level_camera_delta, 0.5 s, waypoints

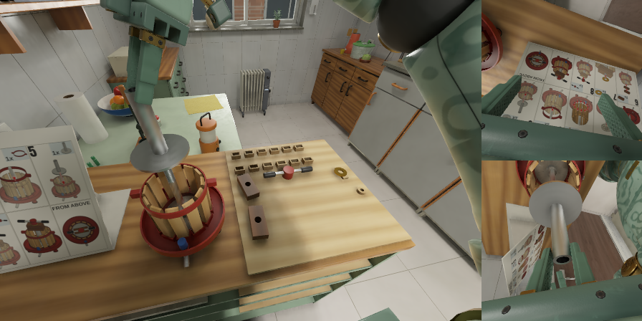R -142 99 248, -35 88 -31, 66 0 -75, 26. L -421 176 103, -5 99 16, -96 0 -27, 110. Base. Head -16 43. Camera 1318, 0 69 73, 100 0 0

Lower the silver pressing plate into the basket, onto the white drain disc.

R500511499499500501490 L500500500 B500500500
